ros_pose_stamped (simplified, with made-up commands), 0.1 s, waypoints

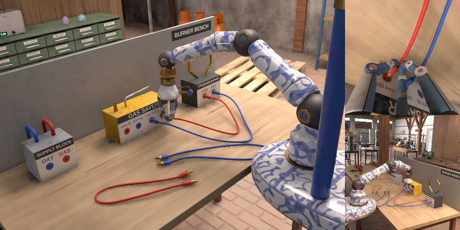R 637 125 61, 0 5 -100, -19 98 5, 4, tips 0 -19 147, 5 0 148, -5 2 149. Base. Camera -431 975 743, 70 -57 -44, -65 -75 -6
pose: {position: {x: 0.6371, y: 0.1255, z: 0.0606}, orientation: {x: -0.097, y: 0.995, z: 0.024, w: 0.004}}
gripper: {position: 0.0037}
thumb: {thumb_x: 0.0000, thumb_y: -0.0192, thumb_z: 0.1475}
index: {index_x: 0.0049, index_y: 0.0004, index_z: 0.1484}
middle: {middle_x: -0.0052, middle_y: 0.0016, middle_z: 0.1489}
base: {forward: 0.0000, left: 0.0000, turn_left: 0.000}

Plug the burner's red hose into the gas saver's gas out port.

pose: {position: {x: 0.6393, y: 0.1257, z: 0.0602}, orientation: {x: -0.097, y: 0.995, z: 0.024, w: 0.006}}
gripper: {position: 0.0100}
thumb: {thumb_x: 0.0000, thumb_y: -0.0061, thumb_z: 0.1419}
index: {index_x: -0.0137, index_y: -0.0081, index_z: 0.1369}
middle: {middle_x: 0.0140, middle_y: -0.0081, middle_z: 0.1365}
base: {forward: 0.0001, left: 0.0000, turn_left: 0.000}
